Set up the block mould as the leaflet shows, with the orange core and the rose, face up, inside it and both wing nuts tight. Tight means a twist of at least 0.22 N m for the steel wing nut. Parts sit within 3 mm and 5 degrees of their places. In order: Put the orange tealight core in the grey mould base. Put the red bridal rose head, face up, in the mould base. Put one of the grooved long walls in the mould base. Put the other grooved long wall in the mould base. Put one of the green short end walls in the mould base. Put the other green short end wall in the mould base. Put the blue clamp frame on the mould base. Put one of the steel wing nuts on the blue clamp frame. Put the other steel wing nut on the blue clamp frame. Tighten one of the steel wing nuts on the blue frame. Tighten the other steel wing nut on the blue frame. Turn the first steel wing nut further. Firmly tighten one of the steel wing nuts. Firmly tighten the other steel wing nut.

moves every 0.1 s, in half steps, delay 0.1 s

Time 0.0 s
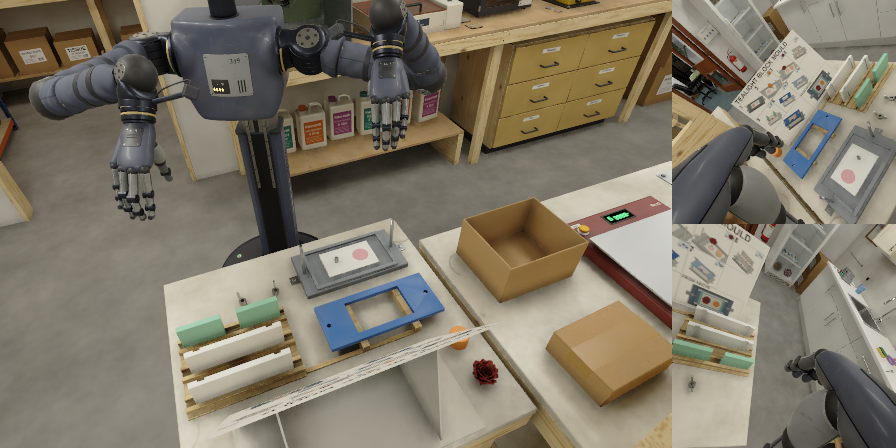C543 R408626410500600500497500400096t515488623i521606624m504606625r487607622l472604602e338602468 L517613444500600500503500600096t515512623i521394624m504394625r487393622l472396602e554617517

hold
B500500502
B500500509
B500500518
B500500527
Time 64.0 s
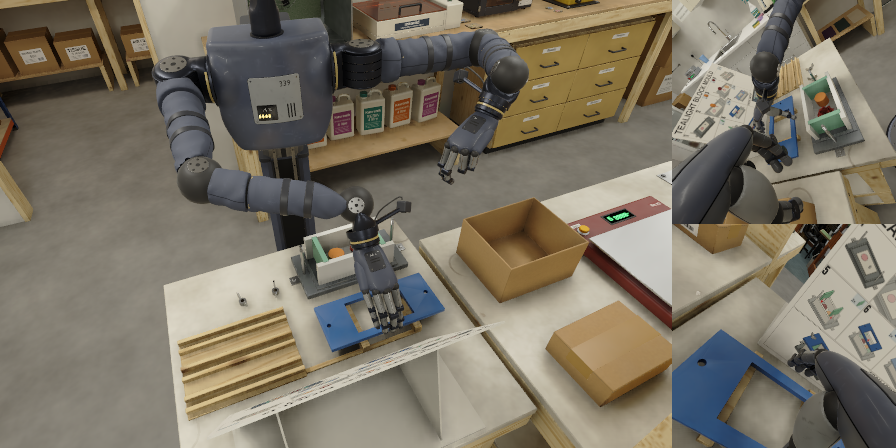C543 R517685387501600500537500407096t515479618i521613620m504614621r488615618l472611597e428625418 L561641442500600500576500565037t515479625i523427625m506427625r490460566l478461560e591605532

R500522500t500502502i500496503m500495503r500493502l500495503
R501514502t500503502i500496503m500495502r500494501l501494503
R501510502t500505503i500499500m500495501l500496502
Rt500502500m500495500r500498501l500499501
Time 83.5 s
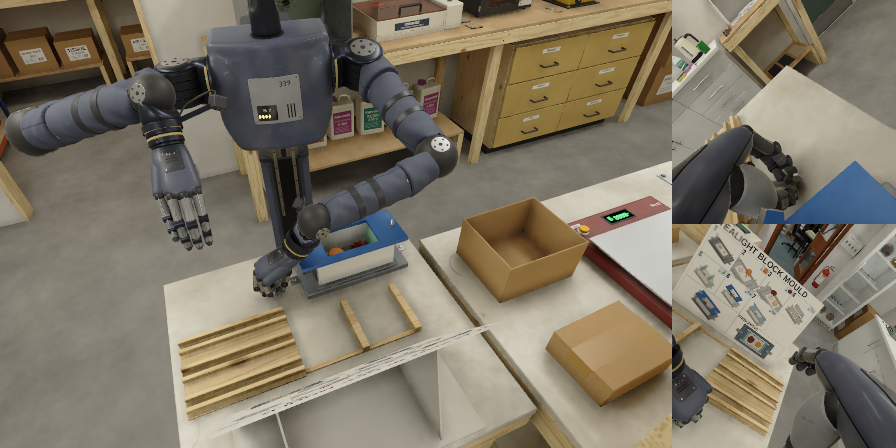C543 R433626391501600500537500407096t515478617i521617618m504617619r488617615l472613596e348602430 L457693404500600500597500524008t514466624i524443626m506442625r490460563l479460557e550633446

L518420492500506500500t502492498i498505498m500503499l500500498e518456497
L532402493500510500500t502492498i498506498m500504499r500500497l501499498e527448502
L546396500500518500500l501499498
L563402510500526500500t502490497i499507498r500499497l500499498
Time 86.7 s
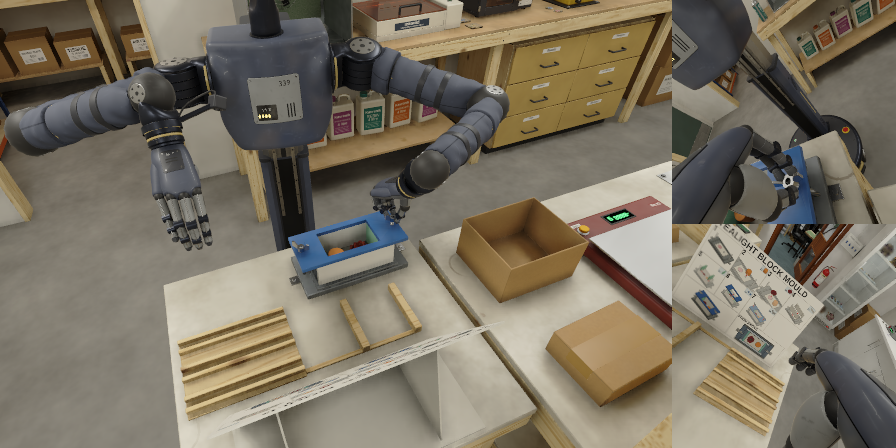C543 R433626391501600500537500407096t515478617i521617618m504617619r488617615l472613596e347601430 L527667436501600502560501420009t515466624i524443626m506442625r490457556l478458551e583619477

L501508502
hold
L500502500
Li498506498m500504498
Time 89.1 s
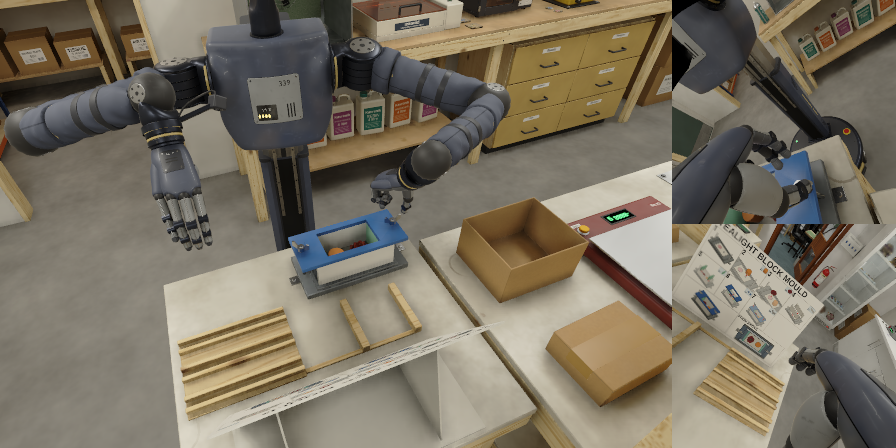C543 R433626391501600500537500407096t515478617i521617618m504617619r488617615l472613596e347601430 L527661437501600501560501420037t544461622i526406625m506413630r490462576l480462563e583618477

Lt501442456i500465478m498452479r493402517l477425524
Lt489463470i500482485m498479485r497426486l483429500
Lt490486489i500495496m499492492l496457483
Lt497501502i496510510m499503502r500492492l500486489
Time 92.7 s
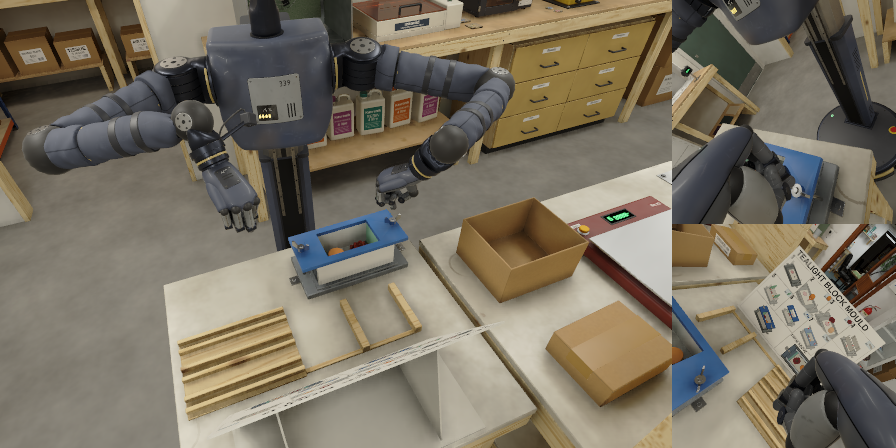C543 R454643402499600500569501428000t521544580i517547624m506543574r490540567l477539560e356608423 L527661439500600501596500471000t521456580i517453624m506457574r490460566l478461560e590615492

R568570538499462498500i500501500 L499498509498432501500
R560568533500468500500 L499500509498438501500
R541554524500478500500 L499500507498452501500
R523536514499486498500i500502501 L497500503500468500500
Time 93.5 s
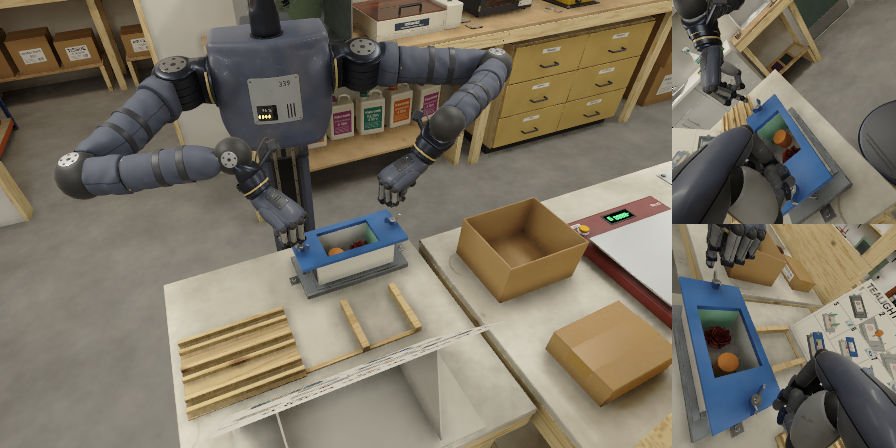C543 R470661411500600500588500452000t521544580i518548624m506543574r490540567l477539560e368620418 L526661440500600500596500529000t521456580i517453624m506457574r490460566l478461560e593611511

R502518499503500501500 L500518504
R501534497 L499534507
R499536498 L500536504
R498526501 L502528499
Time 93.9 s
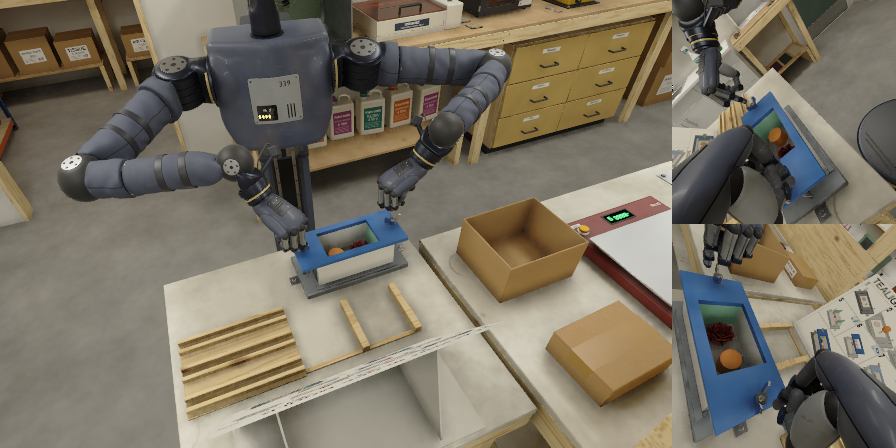C543 R470666411499600501588501452000t521544580i518548625m506543574r490540567l477539560e368622419 L526665441500600500596500529000t521456580i517453624m506457574r490460566l478461560e593611512

R491516510 L513516499
R484506520 L523506497
R488502527 L524502490
R497500529 L521500483
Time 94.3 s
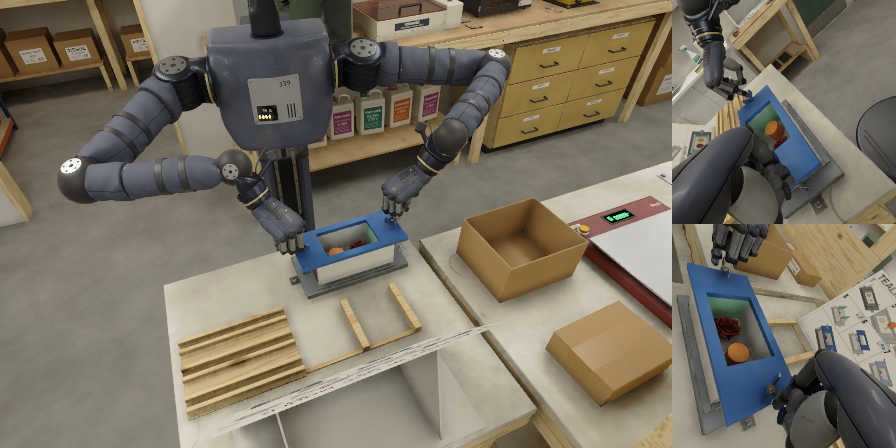C543 R468669413500600501588501452000t521544580i518548625m506543574r490540567l477539560e366624420 L530669441500600500596500529000t521456580i517453624m506457574r490460566l478461560e593612513

R510500528 L513500475
R520502526 L506500469
R526502521i500498499 L498500468
R532500515 L488500472i500498501
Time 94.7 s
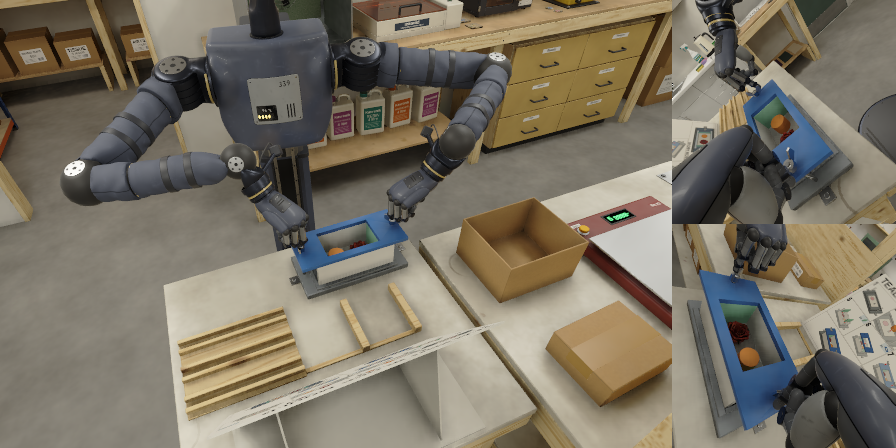C543 R470669418500600500588501452000t521544580i518548624m506543574r490540567l477539560e368625419 L532669435500600500596500529000t521456580i518454624m506457574r490460566l478461560e593613509

R532500499 L480500478
R531502487i499501501 L473500483
R523502477i499505502 L469502494i499494502
R514500470i499503501 L467502505
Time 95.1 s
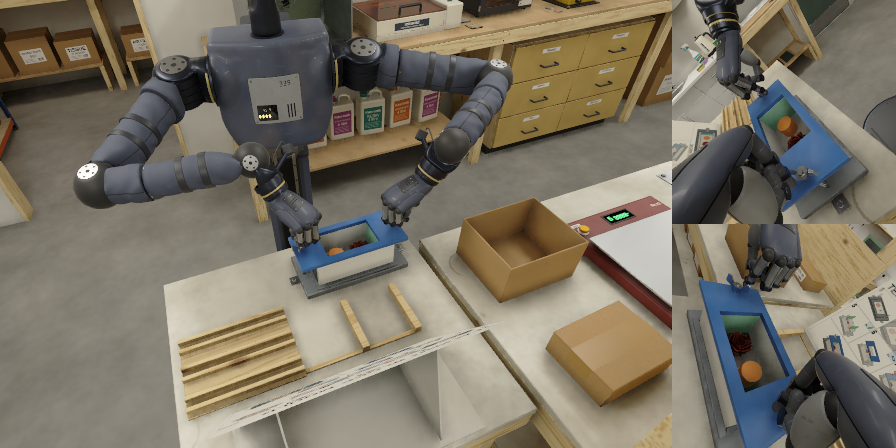C543 R477669418499600501588501453000t521544580i518544623m506543574r490540567l477539560e375626417 L527668432500600500596500529000t521456580i518457623m506457574r490460566l478461560e592615503

R504500468i499504501 L469502515i498493502
R494500470i499503501 L475502524
R484498472 L486502530i499496501
R477498477 L496500532i499498501
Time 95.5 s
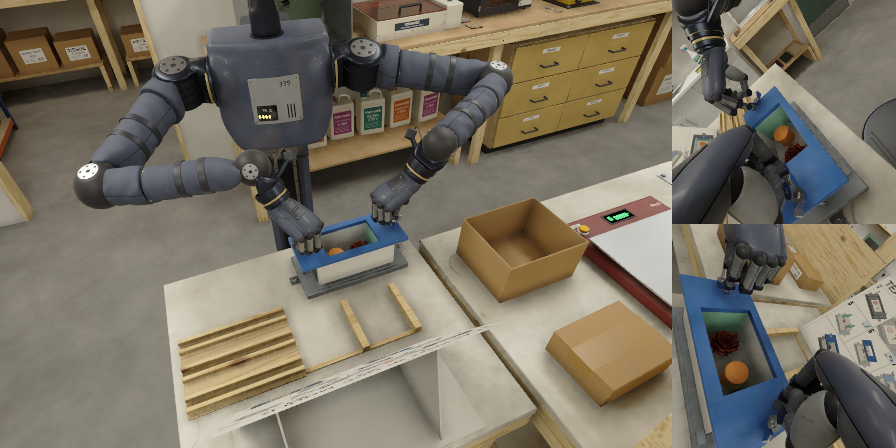C543 R477669412499600501588501453000t521544580i517548624m506543574r490540567l477539560e376625417 L522669435500600500596500529000t521456580i517450625m506457574r490460566l478461560e592615503

R471500488 L506500530
R469502498 L515500526i500503499
R470502511i500498499 L526500520i501506498
R473500518i500497499 L531500511i501507498
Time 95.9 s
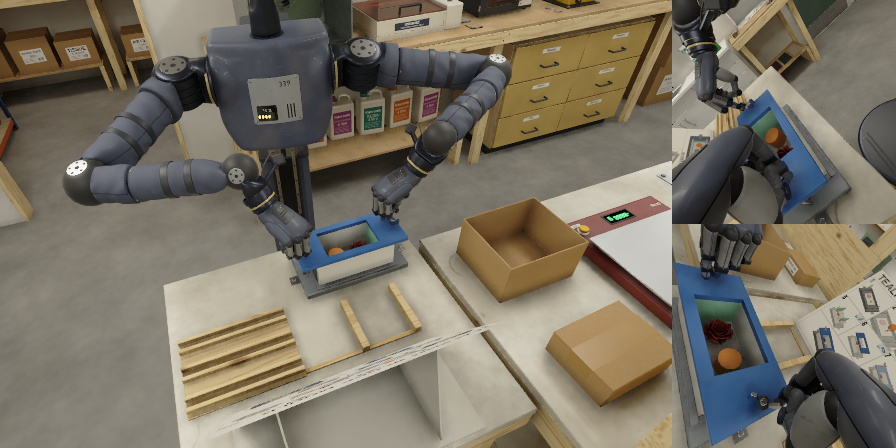C543 R471669410500600501588501452000t521544580i517551626m506543574r490540567l477539560e370624419 L524669441500600500596500529000t521456580i516445626m506457574r490460566l478461560e593614509

R482500525i500498499 L532500499i501509497
R491500530 L531500491i501506498
R501500532 L525500483i501506498
R509500531i501495499 L518498475
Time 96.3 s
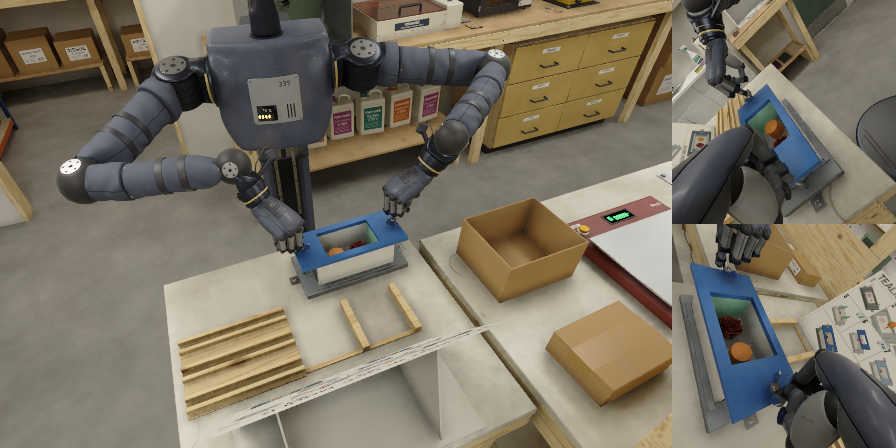C543 R468669415500600500588500452000t521544580i516553626m506543574r490540567l477539560e366625420 L530669440500600500596500529000t521456580i517451625m506457574r490460566l478461560e593612513

R521500528502498499500i501495499 L509498470i500499500
R528500521i501495499 L502500469i500499500e499504472
R533500512i501495498 L492500471e498504468
R534502499 L483500475i499497501e497502467
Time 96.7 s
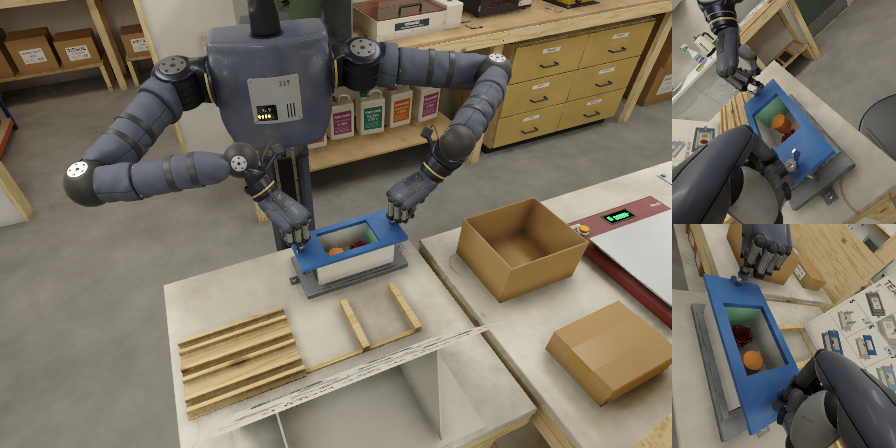C543 R472669420500600501588501453000t521544580i518545623m506543574r490540567l477539560e370626419 L531669435500600500596500529000t521456580i518453624m506457574r490460566l478461560e593613508

R531502485i499502501 L477502477i500501500e496506471
R524502475 L473502481i499497501
R515502468i499505502 L469504494500500500500i499498501
R505502465i499504501 L469502504
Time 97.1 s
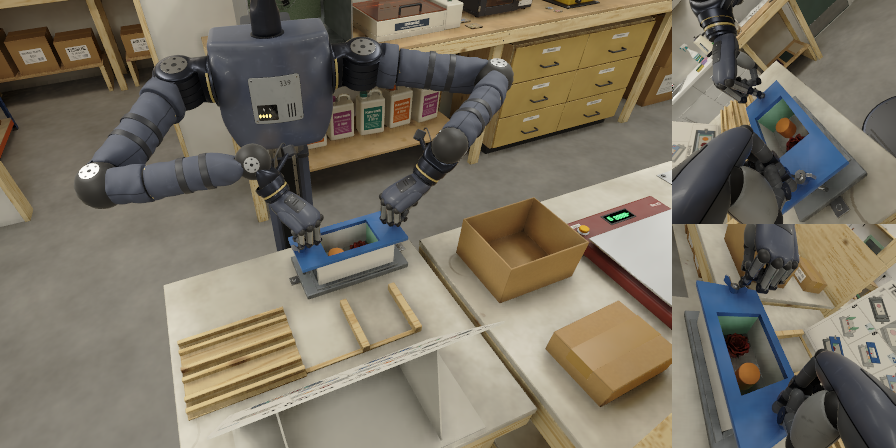C543 R478669417500600501588501453000t521544580i518544623m506543574r490540567l477539560e376626417 L527669432500600500596500529000t521456580i519462620m506457574r490460566l478461560e592614503

R492500466i499504501 L471502514
R481500471i499504501 L471502530
R473498481i499505502 L482502540i498493503
R470498491i499502501 L496504541i498493503
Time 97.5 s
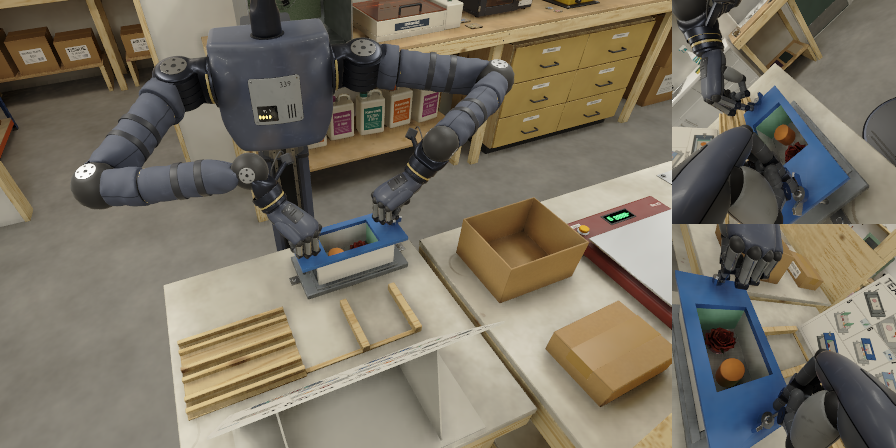C543 R476669410500600501588501453000t521544580i517548624m506543574r490540567l477539560e374625417 L523668435501600499596500528000t521456580i519461621m506457574r490460566l478461560e592614503

R470500502i499503501 L510504533
R471502508i500499499 L521502524i499499500
R475502517i500497499 L526500515
R480500526i501495498 L529500507
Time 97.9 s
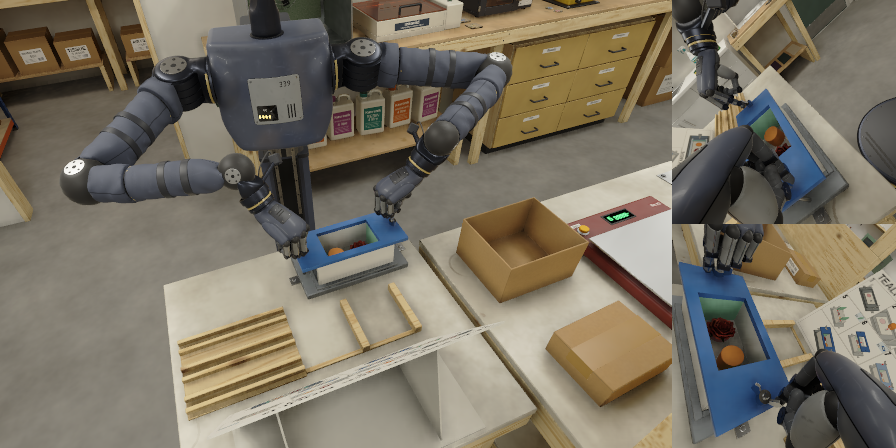C543 R470669410500600501588500453000t521544580i517552626m506543574r490540567l477539560e368625419 L525669441500600500596500529000t521456580i517450625m506457574r490460566l478461560e593613509

R489500531 L529500496i501508497
R501500532 L527500486i501510496
R512500529 L523500477i502510496
R522502526i500501500 L514500472i500504499
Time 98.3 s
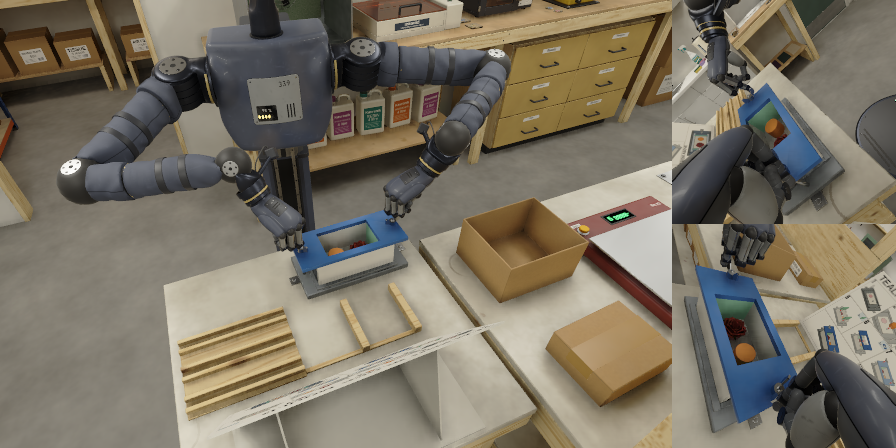C543 R468669417500600501588500453000t521544580i518546624m506543574r490540567l477539560e366625421 L531669440500600500596500529000t521456580i518457622m506457574r490460566l478461560e593612512

R527502519i500501500 L503500471i500503499
R533502510 L494500470i500503499
R533500497i499505501 L486500473
R529500486 L478502479
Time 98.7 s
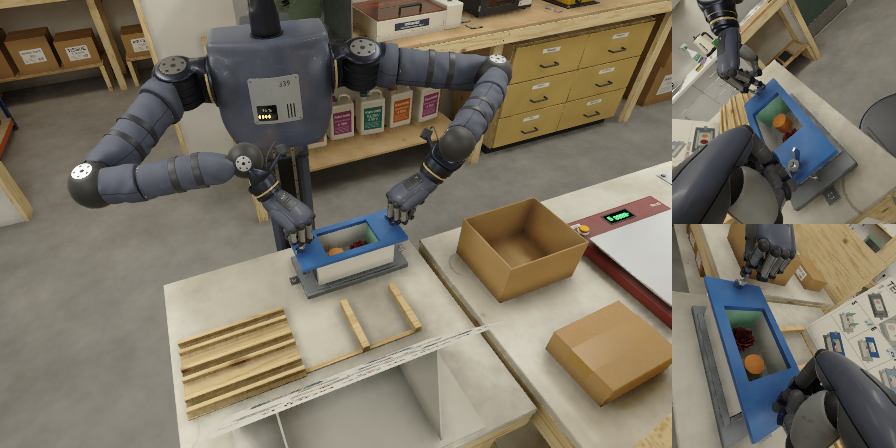C543 R474669420500600501588501453000t521544580i518544623m506543574r490540567l477539560e372626418 L531669434500600500596500529000t521456580i519461621m506457574r490460566l478461560e592613507

R523500477i499506502 L473502488i500501499
R514500472 L468500496
R504500468i499504501 L468500507i500498501
R493500468i499504501 L470500517i499495502
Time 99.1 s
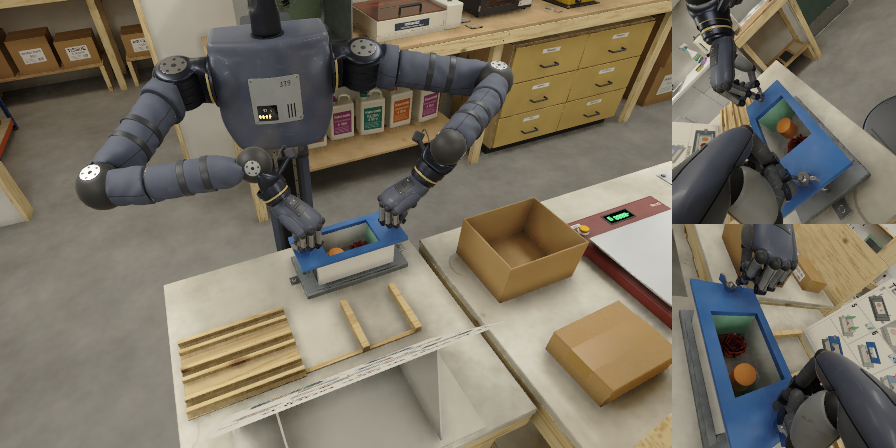C543 R478669415500600501588501453000t521544580i518546624m506543574r490540567l477539560e376626417 L526669432500600500596500529000t521456580i520465618m506457574r490460566l478461560e592615502

R482500473i499504501 L479502526
R474500479 L483502537i499494503
R469498489i499505501 L495502539i499495503
R468498501 L506504539
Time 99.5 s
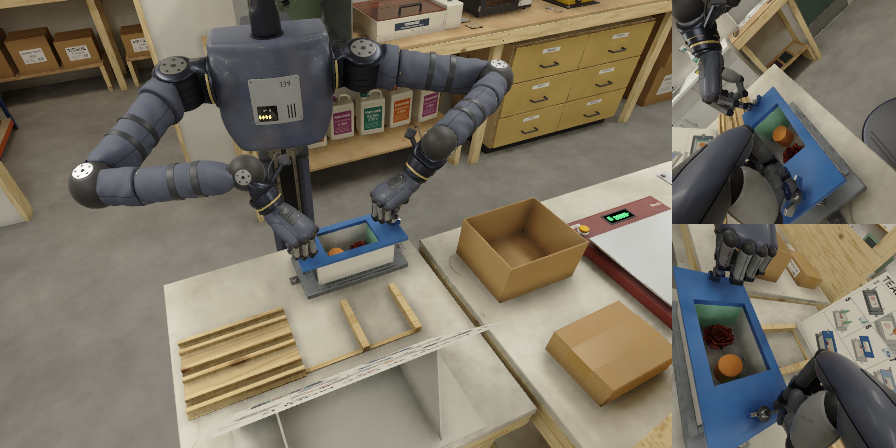C543 R474670409500600501588501453000t521544580i517547624m506543574r490540567l477539560e373625418 L522669436500600499596500528000t521456580i518459622m506457574r490460566l478461560e592615504

R471500512i499504501 L517502530
R475500519i499502501 L526502520i500503498
R482500525 L530500509i500504498
R489502531 L530500500
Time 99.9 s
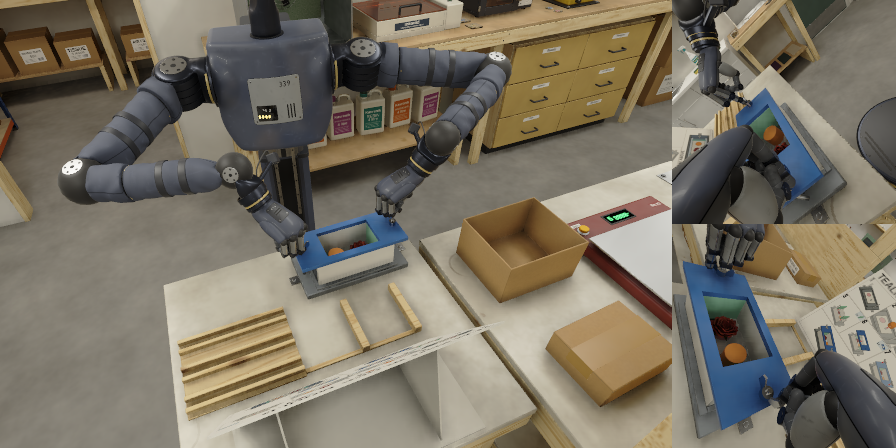C543 R469669412500600501588500453000t521544580i516552626m506543574r490540567l477539560e367625420 L526669441500600500596500529000t521456580i518455623m506457574r490460566l478461560e593613510

R501502532i500499500 L528500490i500502499
R511500532i500496499 L525500481i500503499
R522500527i501496499 L515500474i500503499
R530500520 L507500471i501504498
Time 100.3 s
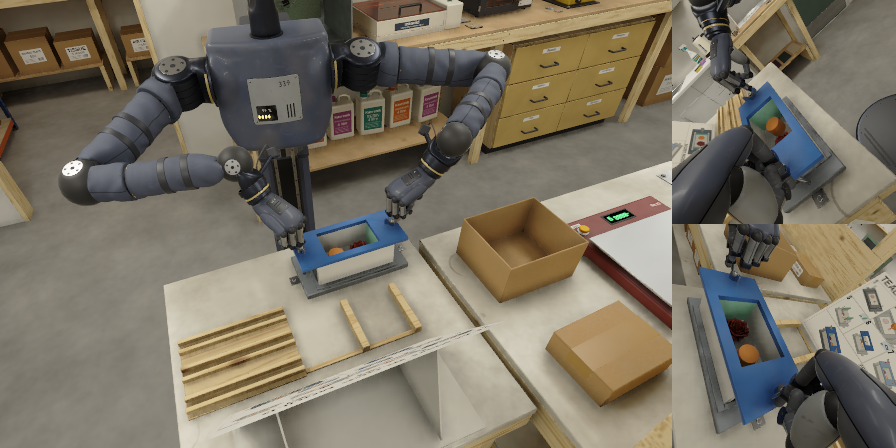C543 R469669418500600501588501452000t521544580i517551626m506543574r490540567l477539560e367626420 L531669439500600500596500529000t521456580i518457622m506457574r490460566l478461560e593612512

R535500511i500497499 L501500471e498500468
R534500499 L491500473e498500468
R531502485 L481500475e496508471
R524502479i499502501 L475502482e496512476
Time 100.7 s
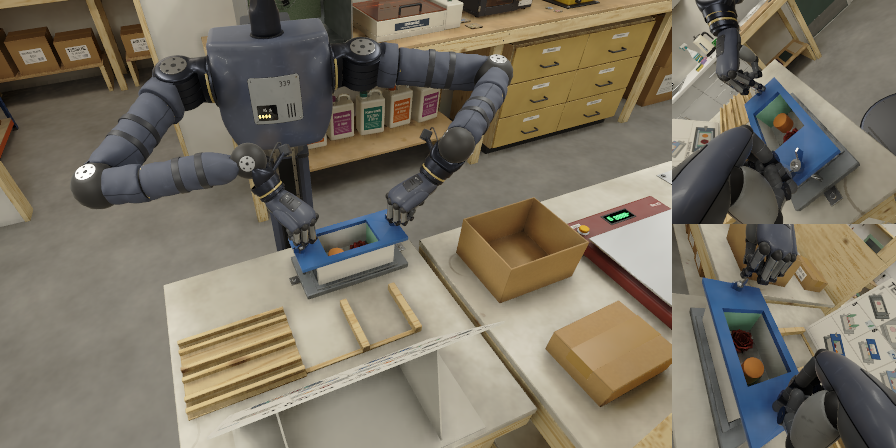C543 R476669419500600501588501453000t521544580i518545624m506543574r490540567l477539560e373627418 L531669433500600500596500529000t521456580i519463619m506457574r490460566l478461560e592613506

R513500484i499503501 L481502491i499497502e498504486
Ri499503501
Li499495502
Ri499503501
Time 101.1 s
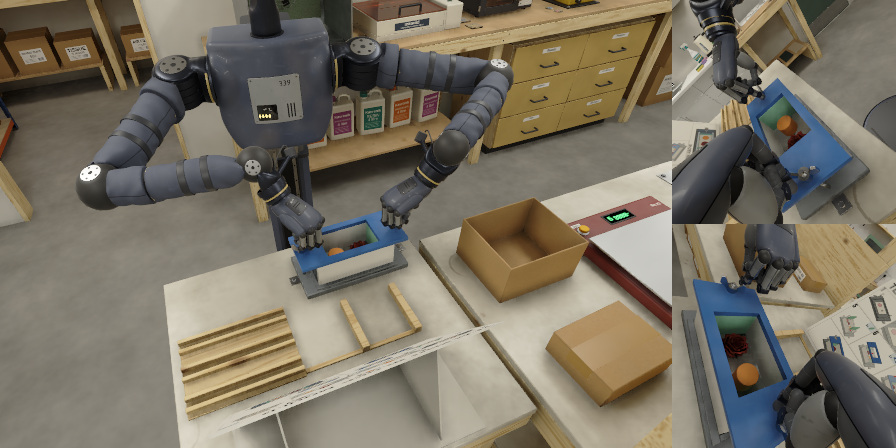C543 R478670417500600501588501453000t521544580i517547624m506543574r490540567l477539560e376626417 L528669431500600500596500529000t521456580i519463620m506457574r490460566l478461560e592614502

Li499496502
Ri499503501 Li498495503
hold
R499500498
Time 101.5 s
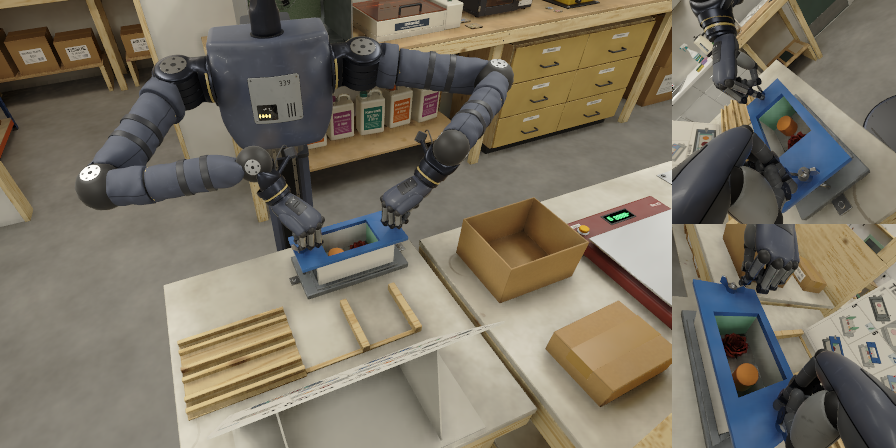C543 R478669417500600501588501453000t521544580i517548625m506543574r490540567l477539560e376626417 L528669431500600500596500529000t521456580i519462620m506457574r490460566l478461560e592614502

R499500487 L488502503i499496502
R500502474 L476502506
R494502470 L472502512i499496502
R486500471 L473502518i498495502
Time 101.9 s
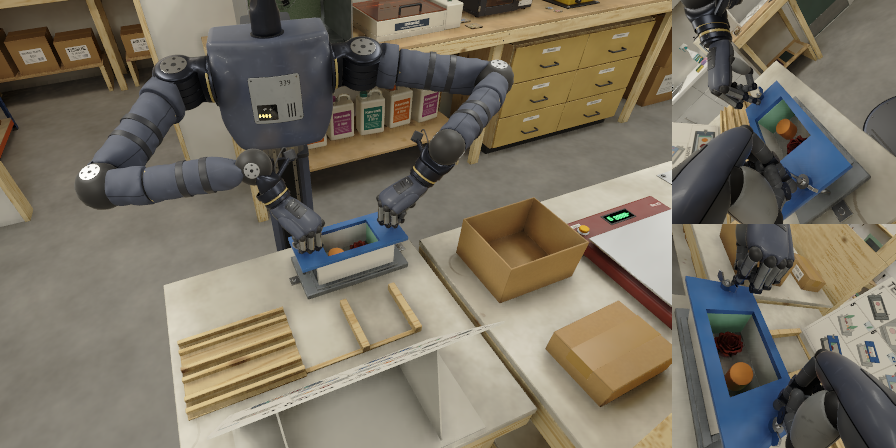C543 R478670413500600501588501453000t521544580i517548625m506543574r490540567l477539560e376626417 L525669432500600500596500529000t521456580i519462620m506457574r490460566l478461560e592614502

R475500478 L479502528
R470500486 L489504535i498494502
R468498502 L500502537
R471496514i500497499 L511500532i499499500
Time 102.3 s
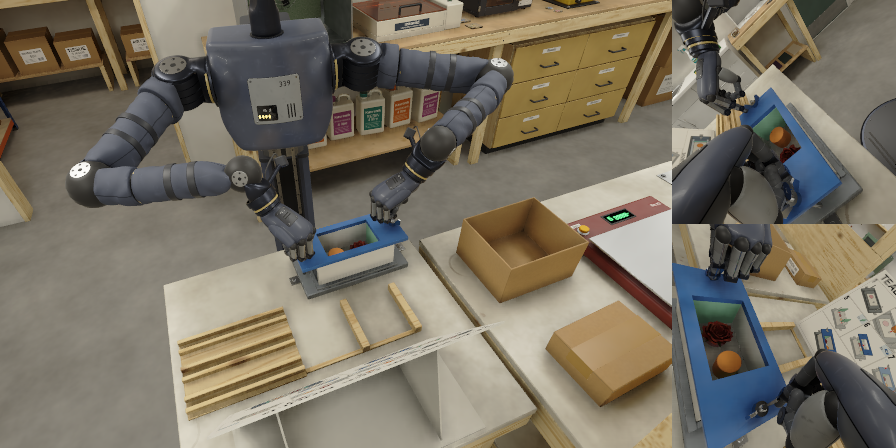C543 R473670409500600501588501453000t521544580i517551626m506543574r490540567l477539560e372625418 L522670437500600500596500528000t521456580i518454623m506457574r490460566l478461560e592614504

R478496520i500497499 L521498524i499499500
R486498523500502500500i500498499 L528498514i500505498
R494500526501524502500 L529498503i499502500
R498498527501554502500 L529498492500502500500i501509497
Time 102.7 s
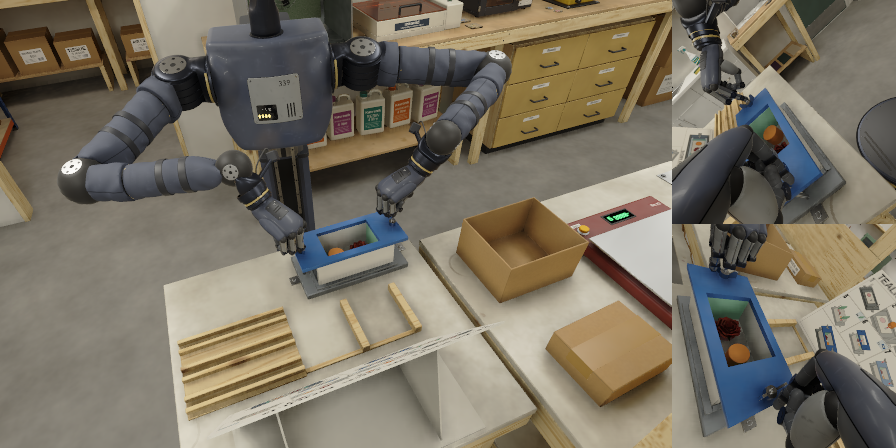C543 R468669413500600501587501450000t521544580i517548624m506543574r490540567l477539560e366625420 L527669441500600500596500528000t521456580i517451624m506457574r490460566l478461560e593612511

R505496522498570501500 L526498485500526500500i501506497
R511498517498572501500 L520498481500556500500i502510496
R514502513501568502500 L512498477500570500500i501507497
R517502510501564502500i499503501e588494478 L503500477500574500500i501506498
